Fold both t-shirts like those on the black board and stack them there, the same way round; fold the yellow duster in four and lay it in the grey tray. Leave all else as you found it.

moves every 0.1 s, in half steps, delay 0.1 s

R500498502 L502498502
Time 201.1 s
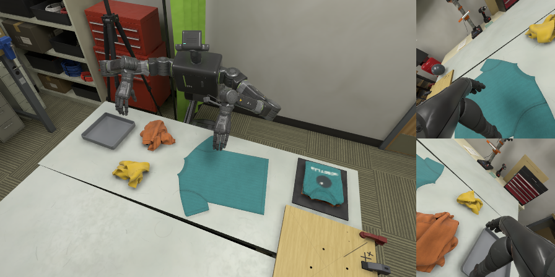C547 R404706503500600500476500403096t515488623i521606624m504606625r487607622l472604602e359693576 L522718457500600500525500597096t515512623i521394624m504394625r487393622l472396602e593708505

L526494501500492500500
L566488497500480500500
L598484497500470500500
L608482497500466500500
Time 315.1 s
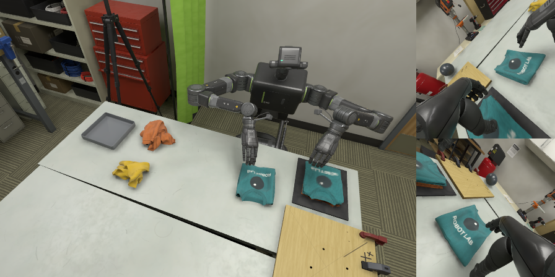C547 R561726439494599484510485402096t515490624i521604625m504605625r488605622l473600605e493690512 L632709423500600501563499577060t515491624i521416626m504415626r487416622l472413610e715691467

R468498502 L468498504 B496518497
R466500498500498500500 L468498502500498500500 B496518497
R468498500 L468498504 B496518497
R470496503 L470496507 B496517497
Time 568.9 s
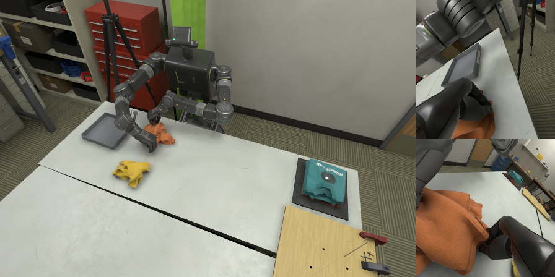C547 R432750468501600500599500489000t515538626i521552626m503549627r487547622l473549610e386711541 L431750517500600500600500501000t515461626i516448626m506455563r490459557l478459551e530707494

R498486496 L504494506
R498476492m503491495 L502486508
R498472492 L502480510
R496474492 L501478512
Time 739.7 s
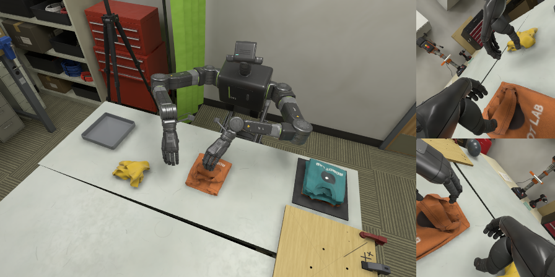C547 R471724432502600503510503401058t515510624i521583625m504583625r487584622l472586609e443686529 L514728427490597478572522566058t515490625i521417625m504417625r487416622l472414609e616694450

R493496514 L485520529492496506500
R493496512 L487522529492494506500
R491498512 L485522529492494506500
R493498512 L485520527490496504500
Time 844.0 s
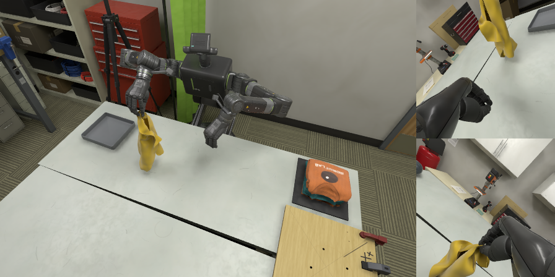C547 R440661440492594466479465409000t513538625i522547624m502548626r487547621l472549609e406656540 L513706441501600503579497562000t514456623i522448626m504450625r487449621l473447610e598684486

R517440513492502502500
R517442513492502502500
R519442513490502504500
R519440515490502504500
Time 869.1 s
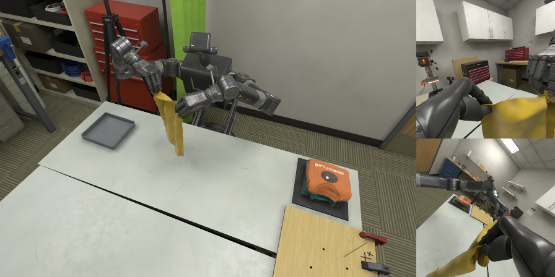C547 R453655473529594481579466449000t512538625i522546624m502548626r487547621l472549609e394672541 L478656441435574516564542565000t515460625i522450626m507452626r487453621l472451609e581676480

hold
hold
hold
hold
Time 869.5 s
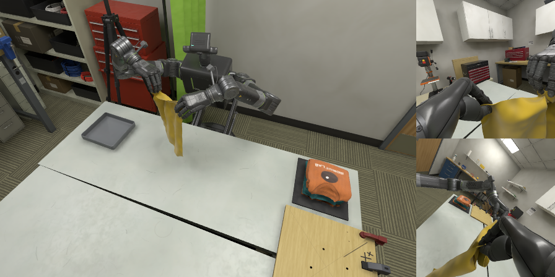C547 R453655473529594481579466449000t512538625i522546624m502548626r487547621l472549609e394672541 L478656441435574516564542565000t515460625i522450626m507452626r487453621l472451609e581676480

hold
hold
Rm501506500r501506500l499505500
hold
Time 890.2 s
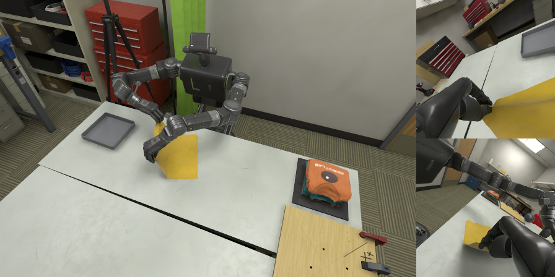C547 R441720496531595501589471466000t510560616i520540622m504572625r487572622l472574609e375709567 L445719428490599499595510530000t515460625i522450626m507451626r487453621l472451609e537689477

R534496502500500510500 L536500502502500510500
R534498502501500512500 L536500502500500510500
R532498502500500510500e507486478 L532500502500500510500
R532498504500500510500 L532498502500500510500
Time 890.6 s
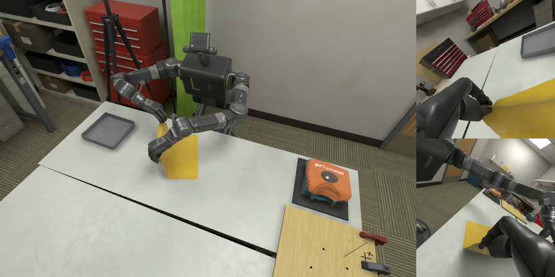C547 R445720496525597500591476466000t510560616i520540622m504572625r487572622l472574609e376707564 L450719428484599500594515530000t515460625i522450626m507451626r487453621l472451609e545691475

R530498501500500510500 L532498502502500510500e544512498
R532498502500500510500 L532500502500500510500
R534500502499500512500 L534504502501500512500
R536502502499500514500 L534504502499500512500
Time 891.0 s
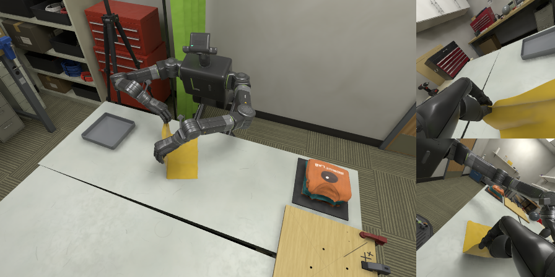C547 R451720496519598500592483466000t510560616i520540622m504572625r487572622l472574609e377705560 L455719428477597499593522530000t515460625i522450626m507451626r487453621l472451609e555694474

R536502502499500516500 L536506502499500514500
R536502504499500516500 L534506502499502514500
R536504504499500516500 L534508502501502512500
R534504504499500516500 L532506502501500512500
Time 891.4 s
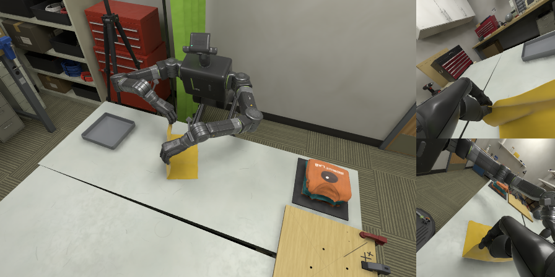C547 R457721496509600500594492466000t510560616i520540622m504572625r487572622l472574609e380702554 L461721428469595499591530530000t515460625i522450626m507451626r487453621l472451609e564699474

R534504502499500514500 L532506504499500512500
R534504502499500514500 L534508502499500514500
R534510502499500514500 L532510502499500514500
R534512502499500514500e524482469 L532514502501500512500
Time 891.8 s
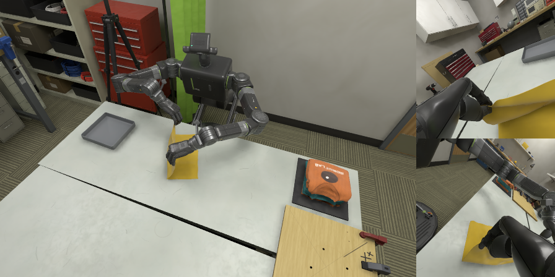C547 R463722497499600500594501466000t510560616i520540622m504572625r487572622l472574609e384699548 L467722428461592499588538529000t515460625i522450625m507451626r487453621l472451609e572704475

R532516504499500514500 L530518503499500512500
R530514503499500512500 L528518501499500514500
R530516503499500512500 L528520503499500514500
R530516501499500512500 L528518501499500512500
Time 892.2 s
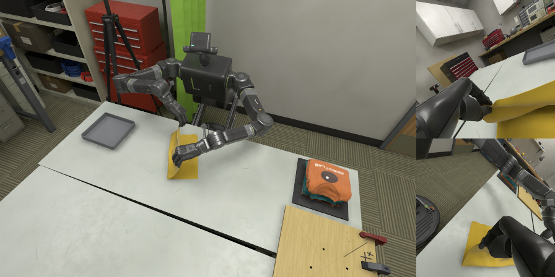C547 R469725497489599500594510466000t510560616i520540622m504572625r487572622l472574609e388696542 L473726428453588499584545530000t514460625i522450625m507451626r487453621l472451609e579710477

R532516502499500512500 L528516501499500512500
R530514503499500512500 L528516503499500512500e525526513
R528516503499500512500 L526520503499500512500e523526513
R524518503499500512500 L522522503500500510500
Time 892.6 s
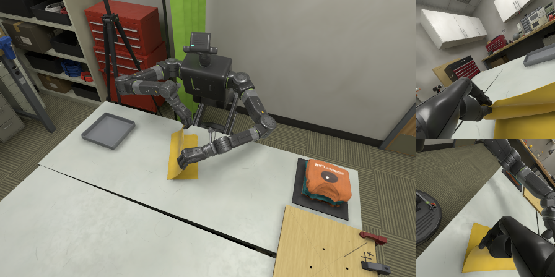C547 R475729497481598500592518466000t510560616i520540622m504572625r487572622l472574609e394694536 L478729428445584499580552530000t514460625i522450625m507451626r487453621l472451609e585716480

R522520503500500510500 L518522503500500510500
R522520503500500510500 L518522503500500510500
R520520503498500510500 L518522503502502510500
R522520503498498510500 L520522503502500510500
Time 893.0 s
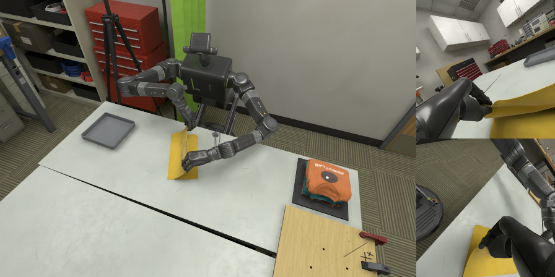C547 R479733497473596500591525466000t510560616i520540622m504572625r487572622l472574609e399693531 L482734428440580499576558530000t514460625i522450625m507451626r487453621l472451609e589721483

R522520503500500510500 L518522503500500510500
R522522503500500510500e529494479 L518522503500500510500
R520522501500500510500 L518524503500500510500
R520524503500500510500 L520526503500500510500
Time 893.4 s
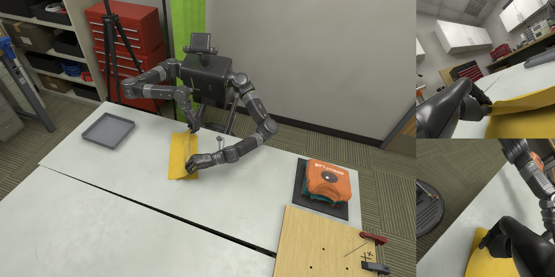C547 R484737497467594500589531466000t510560616i520540622m504572625r487572622l472574609e404692526 L486738428434575499572563530000t514460625i522450625m507451626r487453621l472451609e591727486

R520524503500500510500 L520526503500500508500
R522524503500500508500 L516524503500500506500
R514516503 L510514502500500504500
R504506502500500502500
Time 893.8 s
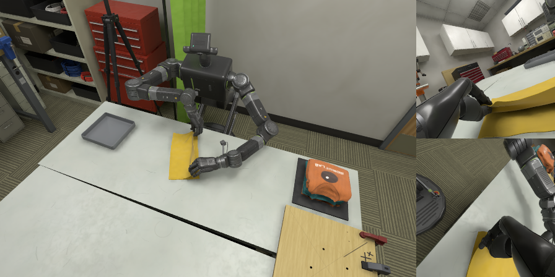C547 R488742497460592500586537466000t510560616i520540622m504572625r487572622l472574609e410692522 L490744428430571499568567530000t514461625i522450625m507451626r487453621l472451609e593733490

hold
hold
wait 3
L496498502
R498498504
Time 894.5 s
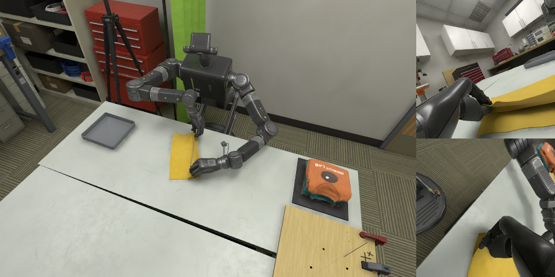C547 R488743497459591500586538467000t510560616i520540622m504572625r487572622l472574609e411692522 L490745428429571499567567530000t514461625i522450625m507451626r487453621l472451609e593734490

hold
hold
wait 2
R498500502 L500498502
R498504502 L502502502
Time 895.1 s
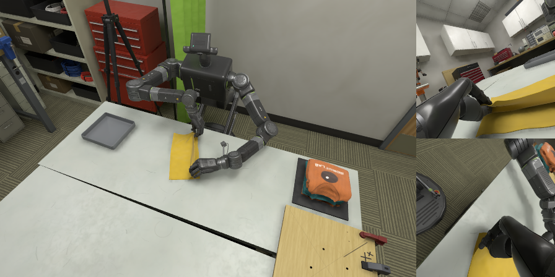C547 R488743497459591500586538467000t510560616i520540622m504572625r487572622l472574609e411692522 L490745428429571499567567530000t514461625i522450625m507451626r487453621l472451609e592734490

R498506502 L502504500
R498506502 L502506500
R498504502 L502504500
R496504502 L504504500
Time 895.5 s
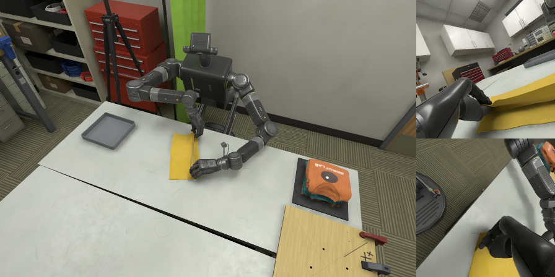C547 R488745497459591500586538467000t510560616i520540622m504572625r487572622l472574609e411693522 L490746428429571499567567530000t514461625i522450625m507451626r487453621l472451609e592735490

R498502502 L502502502
L500500502
hold
hold
hold
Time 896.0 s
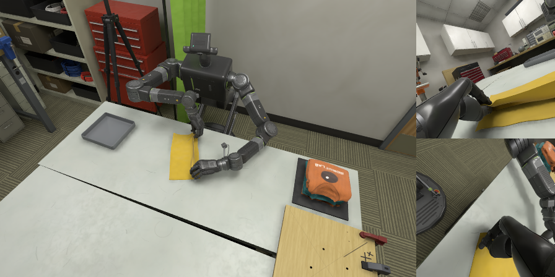C547 R488746497459591500586538467000t510560616i520540622m504572625r487572622l472574609e411694522 L491747428429571500567567530000t514461625i522450625m507451626r487453621l472451609e592736491

Rt503469509i501514503m501487500r500491500l500491500 L498494502t504470486i498515493m498509495r500498501l500498500
Rt504458509i501527504m501491500r500496500l500496500 L496492500t502488494i499502498m498497498r500492501l499491501
Rt505448507i503530504m500498500r500503500l501503500 L494492500t501509499i500486500m498486500r499482501l499481501
Rt506473503i501523503m500507500 L494492500t502517500i501482501m500483500r500480500l500480500
Rt502496500i499510500m500508500 L494492500t502520500i500483500m500485499l501487499
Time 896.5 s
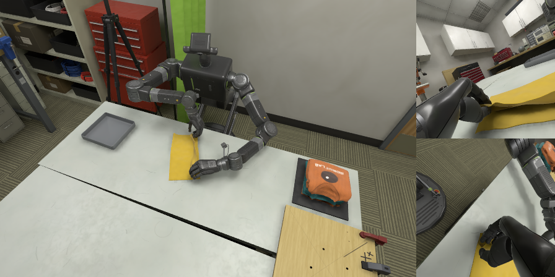C547 R488745497459591500586538467025t514523625i522562625m504564626r487568622l472570609e411694522 L490746427429571499567567530000t514460624i520446625m504446625r487445622l471442610e592735490

Rt500508500 L494490500t500511500m500489499r501492499l501493499
L494492502t500503500m500494500l501497500
Ri500501500 L494492502
L494492500m500500501
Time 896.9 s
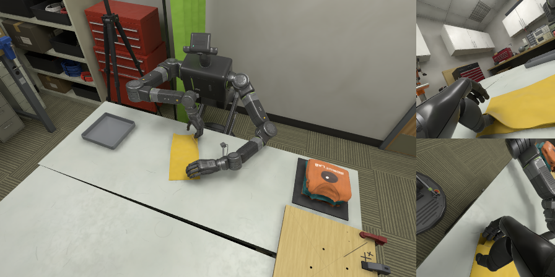C547 R488745497459591500586538467037t515520625i521572625m504572626r487573622l473575609e411694522 L489745427429571499567567530033t515478624i521430625m504430625r488429621l472428609e591735490

R498496502 L494492500
hold
L498496502
hold
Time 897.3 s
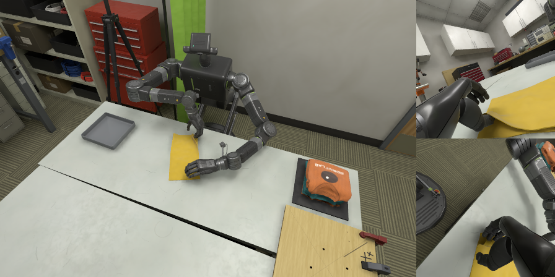C547 R488745497459591500586538467036t515521625i521572625m504572626r487573622l473575609e410693522 L489744426429571499567567530033t515477624i521429625m504430626r488429621l472427610e590734489

hold
R504498502 L506496502
R510498502 L514496503e510494502
R512498503 L520496503
R512496503 L520496503
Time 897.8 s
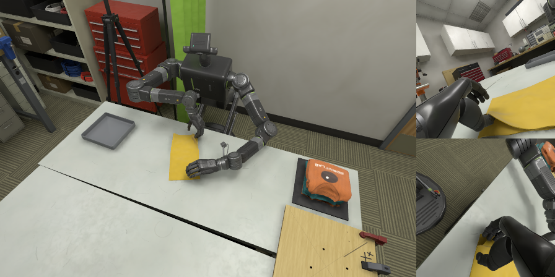C547 R489745497459591500586538467036t515521625i521572625m504572626r487573622l473575609e411693522 L490744427429571500567567530033t515477624i521429625m504430626r488429621l472427610e591734489

R512496503 L520496503
R512496503 L520496503
R512498503 L520496503
R512498503 L518496503
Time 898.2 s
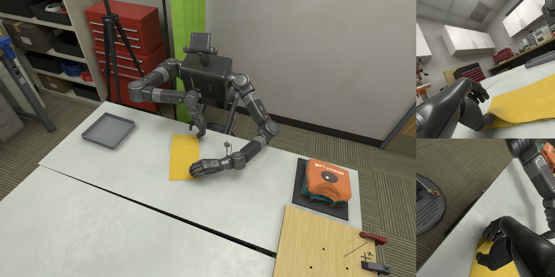C547 R491745497459591500586538467036t515521625i521572625m504572626r487573622l473575609e414693520 L495744427429571499567568530033t515477624i521429625m504430626r488429621l472427610e594733491

R512498503 L518496503
R510494502500500498500 L518494503498500498500
R508486502500504490500 L518484503496496490500
R504478502499510482500 L514472503495490480500
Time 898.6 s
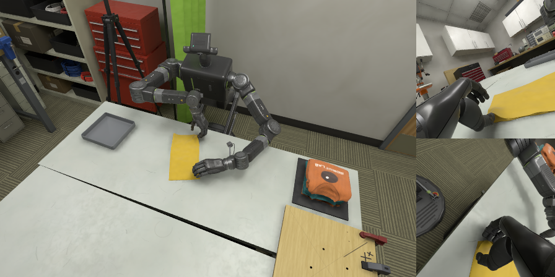C547 R494745497460592500586538467036t515521625i521572625m504572626r487573622l473575609e416693519 L498744427430571499568567530033t515477624i521429625m504430626r488429621l472427610e596733492

R500474502499514476500 L512462505493486474500
R500472502499514474500 L510462506493486472500
R502474502501512474500 L512464505493486472500
R502474500501512476500e471510517 L512466505493486472500e516434491
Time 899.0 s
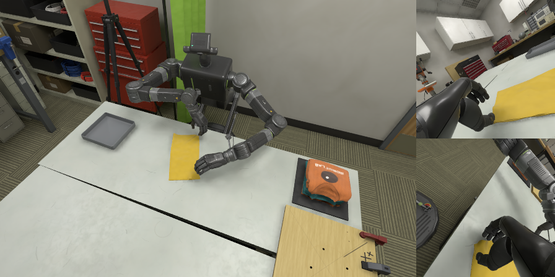C547 R495740497475597502588524459036t515521625i521572625m504572626r487573622l473575609e410695522 L501738427444582490576556533032t515477624i521429625m504430626r488429621l472427610e602723491

R500474500501514476500e471508519 L512466505493486472500e510438493
R500474502499514476500 L510466504495488474500e504448492
R500482504 L506476504497492484500
R500492502500502494500 L502488502
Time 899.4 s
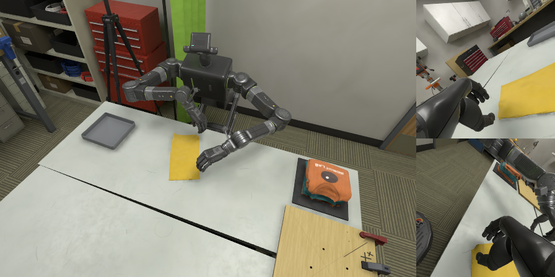C547 R496735497491600504587509451036t515521625i521572625m504572626r487573622l473575609e405697526 L504732427461590482582543538032t515477624i521429625m504430626r488429621l472427610e605711490

hold
hold
hold
hold
hold
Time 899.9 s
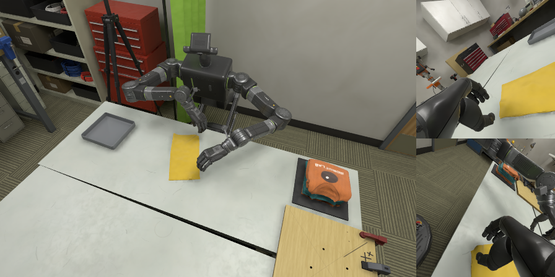C547 R496735497492600504587509451036t515521625i521572625m504572626r487573622l473575609e404698526 L505732427462591482582542539032t515477624i521429625m504430626r488429621l472427610e605709489

L498498504
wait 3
R485502485500512496500 L493502518506488498500t500502500i500498500m500498500r500498500l500498500
R470504464498522492500 L486506531510476496500
R458506452498530490500 L480508543514470497500
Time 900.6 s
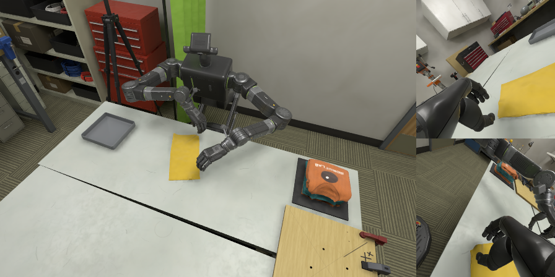C547 R495736495494600505585508447036t515521625i521572625m504572626r487573622l473575609e403698527 L504733429463591483580541544034t515478624i521428625m504429626r488428621l472426610e605709490

R458506452498530490500 L480508541514470497500
R458506452498530490500 L482510541514470497500
R460506452498530490500 L482508541514468497500
R460506454498530490500 L482508541516468499500
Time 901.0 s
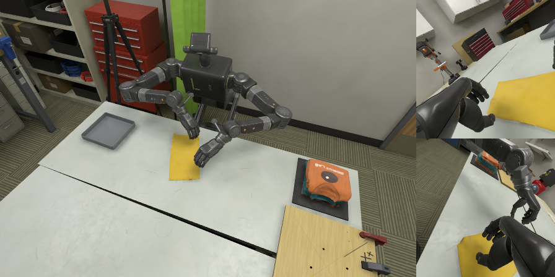C547 R487737485502600504573502431036t515521625i521572625m504572626r487573622l473575609e398701531 L501735436469594484570534562036t515479624i521428625m504428626r488427621l472425610e605708489

R460506454498528490500 L482508541516468499500
R458506452498528490500e485508515 L482510541514470497500
R460506452500528490500 L482510541514470497500
R460506454498530492500 L480510541514470497500
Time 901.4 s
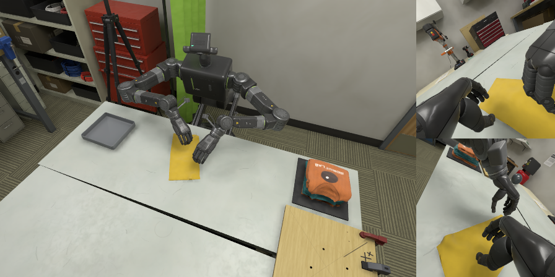C547 R479739475509600503558497418036t515521625i521572625m504572626r487573622l473575609e395704534 L498737444473596487556526579036t515479624i521428625m504428626r488427621l472425610e602709487

R460506454498530490500 L482510541516468497500e461500476
R460506454498530490500 L482508541514470497500
R460506454498528490500 L482508539514470497500
R462506454498528492500 L482510541514470497500
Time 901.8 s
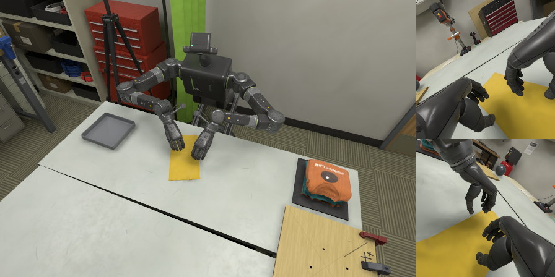C547 R472740466516599500540494408036t515521625i521572625m504572626r487573622l473575609e393706536 L494739452477597492538517591036t515479624i521428625m504428626r488427621l472425610e595709483

R464506456498528492500 L484510537514470497500
R475502473 L491504526
R491500490500508498500 L495500512504492498500
hold
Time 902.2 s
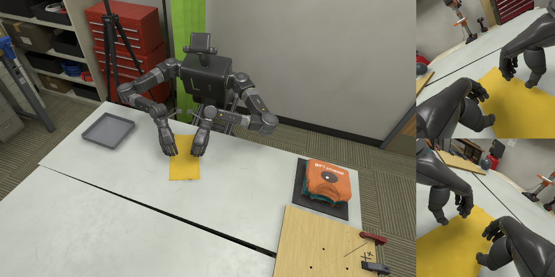C547 R466742458521598497525492404036t515521625i521572625m504572626r487573622l473575609e392708537 L492741458479598496523509597036t515479624i521428625m504428626r488427621l472425610e586710480

hold
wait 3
L500498500
hold
hold
